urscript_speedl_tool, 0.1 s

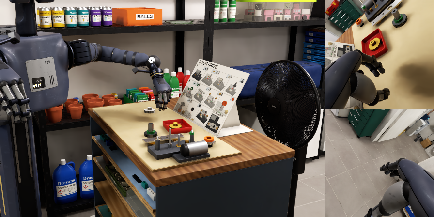R -373 285 910, 0 100 0, 82 0 -58, 96, tips 15 -12 123, 21 106 124, 4 106 125, -13 107 122, -28 104 102. L -13 520 1748, 1 100 0, -42 1 91, 33, tips 15 -23 124, 24 -70 125, 7 -71 125, -10 -40 66, -21 -39 60. Base. Camera 590, 0 29 96, 100 0 0

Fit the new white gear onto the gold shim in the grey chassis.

speedl(in_tool([0.000, 0.000, 0.000, 0.00, 0.00, 0.00]), a=5) # right
rq_move(0) # right
set_thumb([0.000, 0.000, 0.000]) # right
set_index([0.000, 0.000, 0.000]) # right
set_middle([0.000, 0.000, 0.000]) # right
set_ring([0.000, 0.000, 0.000]) # right
set_little([0.000, 0.000, 0.000]) # right
speedl(in_tool([-0.005, 0.261, 0.019, 0.00, 0.00, 0.00]), a=5) # left
rq_move(166) # left
set_thumb([0.000, 0.000, 0.000]) # left
set_index([0.000, 0.000, 0.000]) # left
set_middle([0.000, 0.000, 0.000]) # left
set_ring([0.000, 0.000, 0.000]) # left
set_little([0.000, 0.000, 0.000]) # left
set_base([0.000, 0.000, 0.00])
